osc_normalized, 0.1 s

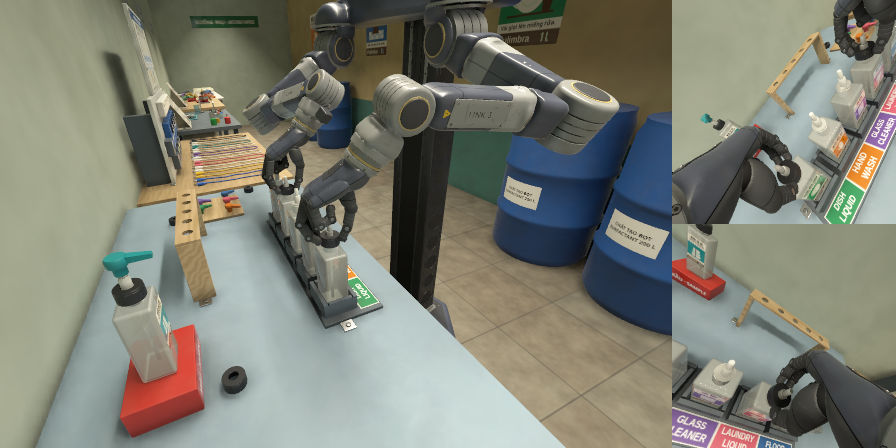R 421 17 956, 0 0 -100, 92 -39 0, 30, tips 15 25 124, 24 70 126, 6 69 125, -10 43 56, -22 42 51. L 488 280 955, 0 1 -100, -77 64 1, 27, tips 15 -25 124, 24 -68 126, 6 -67 125, -10 -41 58, -22 -41 52. Base. Camera 759 663 1222, -53 -71 -46, -79 62 -5

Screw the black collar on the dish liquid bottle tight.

[0.003, -0.001, -0.003, 0.000, 0.000, 0.227, 0.25, 0.000, -0.014, 0.001, 0.002, 0.014, 0.001, 0.000, 0.010, 0.001, 0.000, 0.000, 0.000, 0.000, 0.000, 0.000, 0.000, -0.001, -0.002, -0.003, 0.006, -0.303, 0.74, -0.001, -0.014, -0.001, 0.000, 0.000, 0.000, 0.000, 0.000, 0.000, 0.000, 0.000, 0.000, 0.000, 0.000, 0.000, 0.000, 0.000, 0.000]
